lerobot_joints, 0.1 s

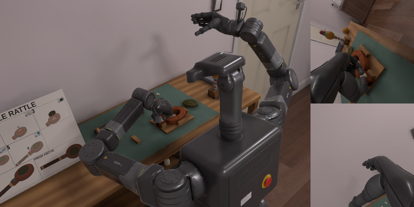R joints 84 70 -18 119 -111 71 -78, 469 -296 464, 64 72 -25, 77 -61 20, 96, tips 15 -12 123, 21 106 124, 4 106 125, -13 107 122, -28 104 102. L joints 85 14 -73 93 80 -62 -34, 485 -115 66, 34 -9 -94, 22 98 -1, 0, tips 18 -34 106, 19 -55 108, 6 -45 63, -10 -42 57, -22 -41 51. Torso joints 210. Base. Camera -379 615 950, 64 -51 -57, -65 -76 -3
{"right_j1.pos": 83.6, "right_j2.pos": 69.8, "right_j3.pos": -18.4, "right_j4.pos": 119.2, "right_j5.pos": -111.2, "right_j6.pos": 70.7, "right_j7.pos": -77.8, "right_grip.pos": 100, "right_thumb_x.pos": 14.9, "right_thumb_y.pos": -12.1, "right_thumb_z.pos": 123.1, "right_index_x.pos": 21.1, "right_index_y.pos": 105.6, "right_index_z.pos": 124.2, "right_middle_x.pos": 3.9, "right_middle_y.pos": 106.3, "right_middle_z.pos": 125.3, "right_ring_x.pos": -12.5, "right_ring_y.pos": 106.7, "right_ring_z.pos": 121.6, "right_little_x.pos": -28.1, "right_little_y.pos": 104.4, "right_little_z.pos": 102.2, "left_j1.pos": 84.7, "left_j2.pos": 13.7, "left_j3.pos": -72.6, "left_j4.pos": 92.7, "left_j5.pos": 79.9, "left_j6.pos": -62.4, "left_j7.pos": -33.9, "left_grip.pos": 0, "left_thumb_x.pos": 17.9, "left_thumb_y.pos": -34.5, "left_thumb_z.pos": 106.1, "left_index_x.pos": 19.5, "left_index_y.pos": -54.9, "left_index_z.pos": 108.3, "left_middle_x.pos": 6.5, "left_middle_y.pos": -44.5, "left_middle_z.pos": 63.3, "left_ring_x.pos": -9.9, "left_ring_y.pos": -42.5, "left_ring_z.pos": 56.6, "left_little_x.pos": -21.9, "left_little_y.pos": -41.1, "left_little_z.pos": 51.4, "t1.pos": 210.2, "forward.pos": 0.0, "left.pos": 0.0, "turn_left.pos": 0.0}

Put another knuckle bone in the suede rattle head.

{"right_j1.pos": 83.7, "right_j2.pos": 69.7, "right_j3.pos": -18.5, "right_j4.pos": 119.3, "right_j5.pos": -111.2, "right_j6.pos": 70.7, "right_j7.pos": -77.8, "right_grip.pos": 100, "right_thumb_x.pos": 14.9, "right_thumb_y.pos": -12.0, "right_thumb_z.pos": 123.1, "right_index_x.pos": 21.1, "right_index_y.pos": 105.6, "right_index_z.pos": 124.2, "right_middle_x.pos": 3.9, "right_middle_y.pos": 106.3, "right_middle_z.pos": 125.3, "right_ring_x.pos": -12.6, "right_ring_y.pos": 106.7, "right_ring_z.pos": 121.6, "right_little_x.pos": -28.1, "right_little_y.pos": 104.3, "right_little_z.pos": 102.2, "left_j1.pos": 85.7, "left_j2.pos": 5.0, "left_j3.pos": -73.6, "left_j4.pos": 83.8, "left_j5.pos": 77.8, "left_j6.pos": -61.4, "left_j7.pos": -34.2, "left_grip.pos": 0, "left_thumb_x.pos": 17.9, "left_thumb_y.pos": -39.4, "left_thumb_z.pos": 103.2, "left_index_x.pos": 20.2, "left_index_y.pos": -49.1, "left_index_z.pos": 105.0, "left_middle_x.pos": 6.4, "left_middle_y.pos": -44.7, "left_middle_z.pos": 63.7, "left_ring_x.pos": -10.0, "left_ring_y.pos": -42.5, "left_ring_z.pos": 56.8, "left_little_x.pos": -21.8, "left_little_y.pos": -42.2, "left_little_z.pos": 50.6, "t1.pos": 210.2, "forward.pos": -0.1, "left.pos": 0.0, "turn_left.pos": 0.0}
